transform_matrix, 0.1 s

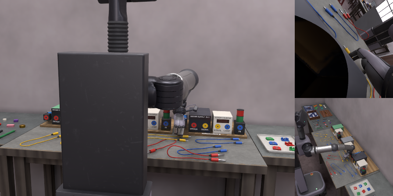R 524 -196 0, 7 1 -100, -100 -3 -7, 0, tips 14 30 90, 16 43 92, 5 38 53, -9 37 47. Base. Camera -902 -234 469, 97 14 -19, 14 -99 1
matrix: 0.026 -0.997 0.071 0.524 -1.000 -0.026 0.009 -0.196 -0.007 -0.071 -0.997 0.000; gripper: 0.000; thumb: 0.014 0.030 0.090; index: 0.016 0.043 0.092; middle: 0.005 0.038 0.053; ring: -0.009 0.037 0.047
base: 0.000 0.000 0.000

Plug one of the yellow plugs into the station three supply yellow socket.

matrix: 0.026 -0.997 0.070 0.524 -1.000 -0.026 0.009 -0.196 -0.007 -0.071 -0.997 0.000; thumb: 0.016 0.043 0.084; index: 0.018 0.031 0.084
